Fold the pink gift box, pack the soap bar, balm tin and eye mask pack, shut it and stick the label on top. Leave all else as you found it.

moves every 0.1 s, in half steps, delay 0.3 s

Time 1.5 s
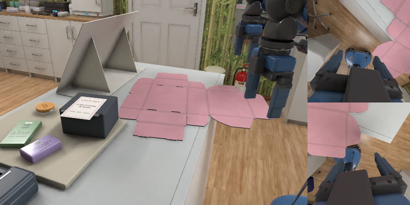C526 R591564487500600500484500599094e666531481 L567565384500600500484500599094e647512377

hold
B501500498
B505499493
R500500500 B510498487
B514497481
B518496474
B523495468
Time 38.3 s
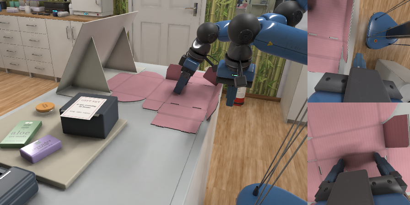C526 R529592476467594512535500594094e624522489 L559584417509597524594500465000e632533398

L443508507
L445504507
L447502514
L453502526
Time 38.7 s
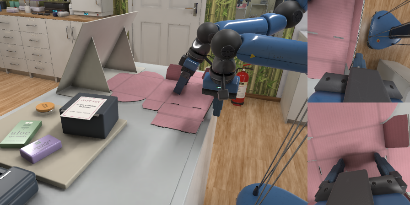C526 R529592476467594512535500594094e623522489 L549589419509597524594500465000e622533398

L458502539
L467502550
L479500554
L491502553
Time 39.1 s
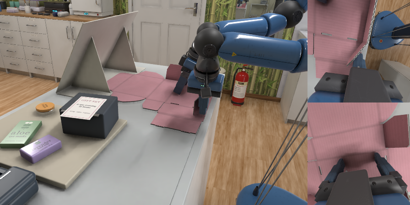C526 R529592476467594512535500594094e624522489 L541589423509597524594500465000e615532399

L498502549
L512504544
L523502541
L535504533
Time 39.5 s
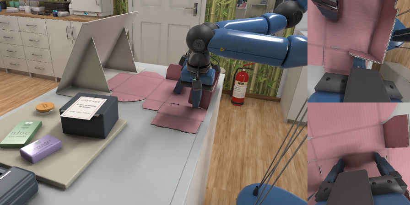C526 R529592476467594512535500594094e624522489 L538589435509597524594500465000e610531402

L545504525
L537504515
hold
L473502508
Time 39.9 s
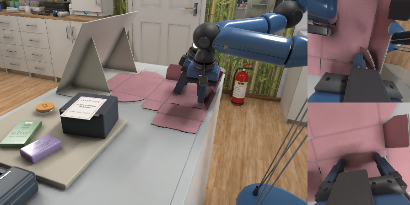C526 R529592476467594512535500594094e623522489 L545589442509597524594500465000e614531403

L434500517
L408498521
L402498522
L404498508496502501500
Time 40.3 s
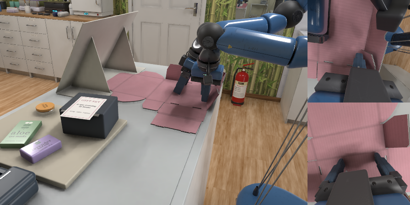C526 R529592476467594512535500594094e623522489 L543589445509597524594500465000e612531404

L406498488491506504500
L411498468486508507500
L417498453484510508500
L423498444484510508500
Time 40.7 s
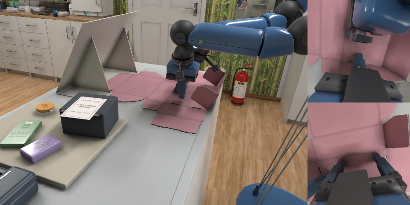C526 R529592476467594512535500594094e624522489 L525588447509597522593500463000e597526409

L424500440484508508500
L428512441484508506500
L431528444484510506500
L450528459488508505500
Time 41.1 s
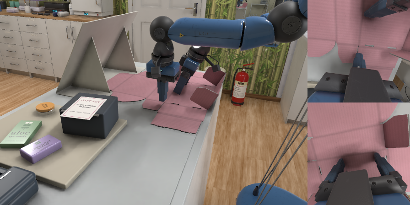C526 R529592476467594512535500594094e624522489 L507587435504600509590501456000e580517410

L475514484
L492506498498500501500
hold
hold
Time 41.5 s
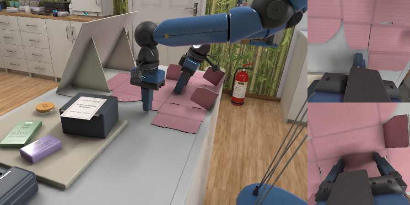C526 R529592476467594512535500594094e624522489 L497591426501600501587500452000e571511410

hold
hold
L496508501
hold
hold
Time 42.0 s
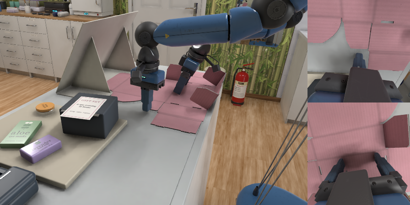C526 R529592476467594512535500594094e624522489 L497591426500600500588500452000e572511410

L494506501
L495514503
L497522503
L498518508
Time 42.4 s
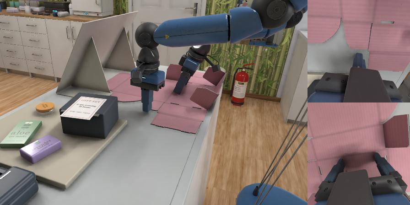C526 R529592476467594512535500594094e623522489 L497591426500600500588500452000e572511410

L499510512
L501506515
L501506515501500502500
L499504514505500514500
